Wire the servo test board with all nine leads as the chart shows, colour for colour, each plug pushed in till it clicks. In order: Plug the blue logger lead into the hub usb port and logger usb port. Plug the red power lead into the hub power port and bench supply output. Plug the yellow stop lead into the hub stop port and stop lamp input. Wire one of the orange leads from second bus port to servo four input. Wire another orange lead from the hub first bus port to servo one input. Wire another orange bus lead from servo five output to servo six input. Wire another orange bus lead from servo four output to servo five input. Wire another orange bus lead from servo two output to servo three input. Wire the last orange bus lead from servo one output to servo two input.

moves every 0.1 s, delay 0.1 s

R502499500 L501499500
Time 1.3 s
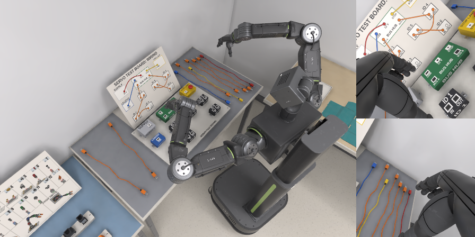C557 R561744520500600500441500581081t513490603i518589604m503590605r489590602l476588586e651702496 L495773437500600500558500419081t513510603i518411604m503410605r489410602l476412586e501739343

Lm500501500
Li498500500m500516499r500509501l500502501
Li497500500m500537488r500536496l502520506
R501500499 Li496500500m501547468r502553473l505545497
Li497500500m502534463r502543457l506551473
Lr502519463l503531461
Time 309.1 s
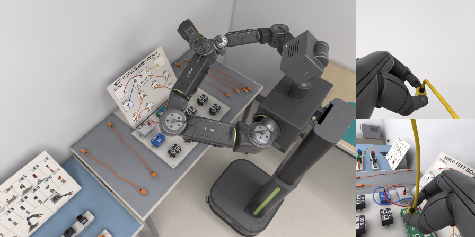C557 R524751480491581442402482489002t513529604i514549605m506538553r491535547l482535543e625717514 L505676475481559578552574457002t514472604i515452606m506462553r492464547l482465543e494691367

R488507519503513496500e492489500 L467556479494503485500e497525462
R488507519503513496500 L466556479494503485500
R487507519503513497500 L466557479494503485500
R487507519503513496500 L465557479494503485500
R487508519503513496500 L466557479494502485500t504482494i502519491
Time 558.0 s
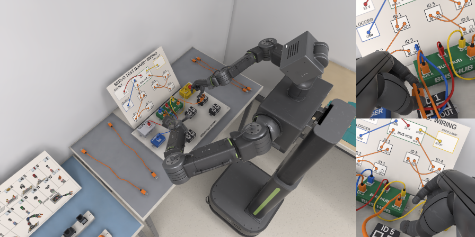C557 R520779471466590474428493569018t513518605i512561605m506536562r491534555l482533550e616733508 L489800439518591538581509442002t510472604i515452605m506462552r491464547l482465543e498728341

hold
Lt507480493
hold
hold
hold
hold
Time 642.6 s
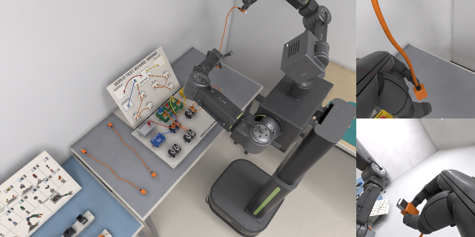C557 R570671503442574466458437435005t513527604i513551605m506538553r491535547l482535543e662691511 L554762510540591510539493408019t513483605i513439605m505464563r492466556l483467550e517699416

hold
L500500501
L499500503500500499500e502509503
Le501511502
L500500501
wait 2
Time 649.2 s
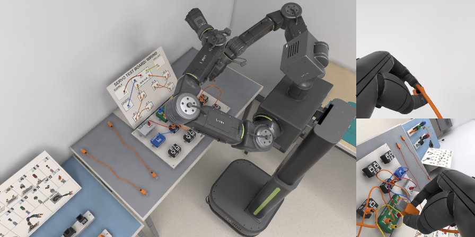C557 R540745469474594522434500425005t513527604i513551605m506538553r491536547l482535543e629689514 L513662478472552581543582463002t513471604i513451605m505462552r491465547l482465543e503668366

R502500500 L502499500
hold
hold
L501500499
hold
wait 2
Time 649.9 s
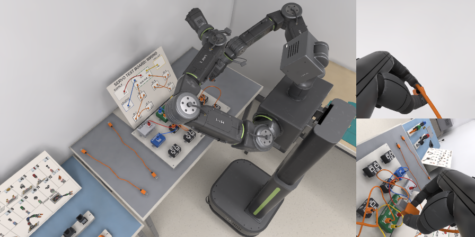C557 R541745469474594522434500425005t513527604i513551605m506538553r491536547l482535543e629689514 L514663479472552581543582463002t513471604i513451605m505462552r491465547l482465543e503668366

Rt502518494
Rt501509498i502491497
Rt500500499i500501500
Rt500499500
Rt500499500i499501500
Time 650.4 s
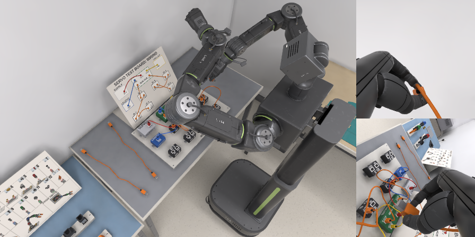C557 R541745469474594522434500425006t513526605i514552605m506538553r491536547l482535543e629689514 L514663479472552581543582463002t513471604i513451605m505462552r491465547l482465543e503668366

Rt500498500i499501500
Rt500497500i500503500
Rt500491500i500509500m500500503r500500501l500498502
Ri500509500m500499506r500498505l500498505
Rr500499504l500499503
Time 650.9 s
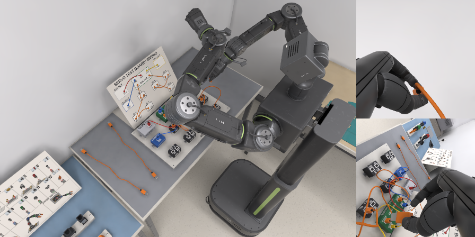C557 R541745469474594522434500425013t512521605i513557605m506538554r491536547l482534543e629689514 L514663479472552581543582463002t513471604i513451605m505462552r491465547l482465543e503668366

Rm499500505r500499505l501500502
Rm499500504r500499504l501500501
Rr500499504
Rr500500502l500500501
Rr500500501l500500501
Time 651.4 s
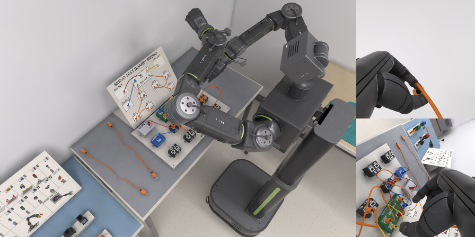C557 R541745469474594522434500425022t512516605i513563606m505537561r492533554l482533547e629689514 L514663479472552581543582463002t513471604i513451605m505462552r491465547l482465543e503668366

R503496501499502499500l500500501
R505491505497505499500l500500501
R508486510494510498500l500500501
R510483514491514498500l501500502
R508485517489517497500
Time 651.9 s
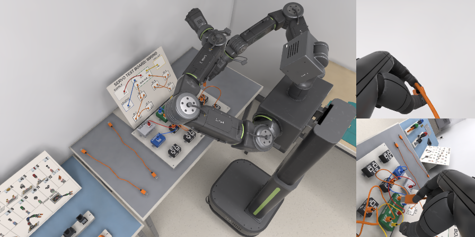C557 R542743471476595521431498428022t512516605i513564606m505537562r492533555l482533549e632688514 L513663479472552581543582463002t513471604i513451605m505462552r491465547l482465543e503668366

R503490518487519497500 L501499499
R498495518487520497500
R494499518486521497500
R492501518487521498500
R492502517487521498500e500501500
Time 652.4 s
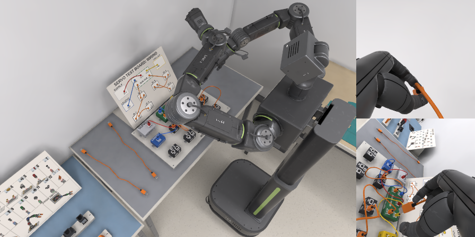C557 R543739478484598509414491449022t512516605i513564606m505537562r492533555l482533550e637689514 L514663479472552581543582463002t513471604i513451605m505462552r491465547l482465543e503668366

R493503517487520498500
R493502517487520497500
R493503517487521497500
R492503517487521497500
R492503517487521498500
